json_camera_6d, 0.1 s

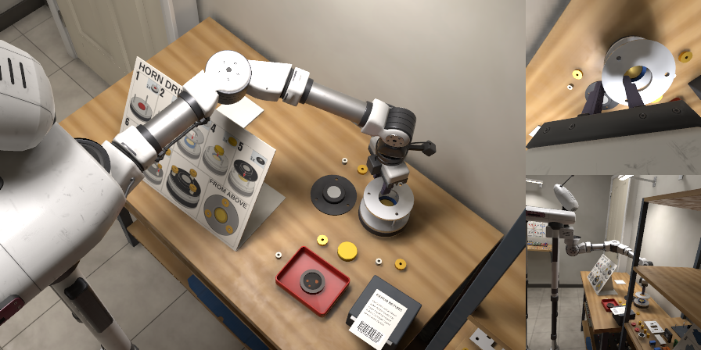R 280 17 1496, 1 51 86, 31 81 -49, 35. Base. Camera 2195, -1 -52 -85
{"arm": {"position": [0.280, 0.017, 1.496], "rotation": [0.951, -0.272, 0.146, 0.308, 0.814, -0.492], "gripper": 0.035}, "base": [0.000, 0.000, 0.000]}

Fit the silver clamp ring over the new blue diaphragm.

{"arm": {"position": [0.280, 0.018, 1.498], "rotation": [0.951, -0.272, 0.146, 0.308, 0.813, -0.493], "gripper": 0.026}, "base": [0.000, 0.000, 0.000]}
